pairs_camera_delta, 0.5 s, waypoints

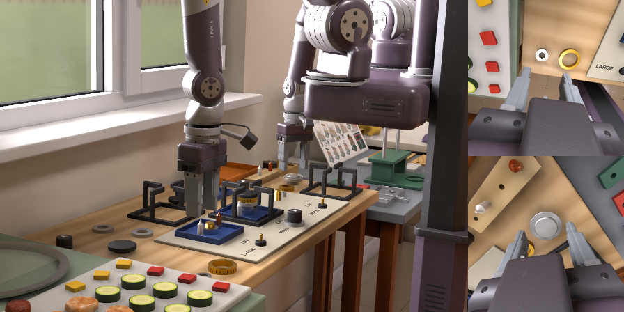R 171 26 2136, -3 98 20, 86 -8 50, 60. L -59 93 1365, -3 98 21, 49 -17 86, 46. Base. Camera 514, 3 -98 -21

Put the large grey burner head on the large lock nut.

R: position x=-1 y=+5 z=+1 rotation rx=+0.1 ry=+0.1 rz=+0.1 grip=+9 | L: position x=+0 y=+0 z=+0 | base forward=+0 left=+0 turn_left=+0.0
